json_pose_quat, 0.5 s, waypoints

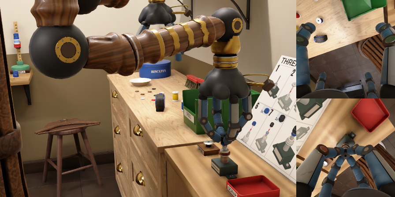R 445 -315 100, 0 0 -100, -89 45 0, 18, tips 0 -19 178, 19 -1 178, 0 18 178, -18 0 178. L 587 131 259, 0 0 -100, 0 -100 0, 195, tips 0 110 179, 110 0 179, 0 -110 179, -110 0 179. Camera -255 -940 444, 57 78 -25, 80 -60 -4
{"right": {"position": [0.445, -0.315, 0.100], "rotation": [0.002, 0.524, -0.852, 0.000], "gripper": 0.018, "thumb": [0.000, -0.019, 0.178], "index": [0.019, -0.001, 0.178], "middle": [0.000, 0.018, 0.178], "ring": [-0.018, 0.000, 0.178]}, "left": {"position": [0.587, 0.131, 0.259], "rotation": [0.001, -1.000, 0.000, 0.001], "gripper": 0.195, "thumb": [0.000, 0.110, 0.179], "index": [0.110, 0.000, 0.179], "middle": [0.000, -0.110, 0.179], "ring": [-0.110, 0.000, 0.179]}}

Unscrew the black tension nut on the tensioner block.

{"right": {"position": [0.445, -0.315, 0.101], "rotation": [-0.001, 0.510, -0.860, 0.000], "gripper": 0.025, "thumb": [0.000, -0.023, 0.178], "index": [0.023, 0.000, 0.178], "middle": [0.000, 0.022, 0.178], "ring": [-0.021, 0.000, 0.178]}, "left": {"position": [0.586, 0.131, 0.259], "rotation": [0.001, -1.000, 0.000, 0.000]}}
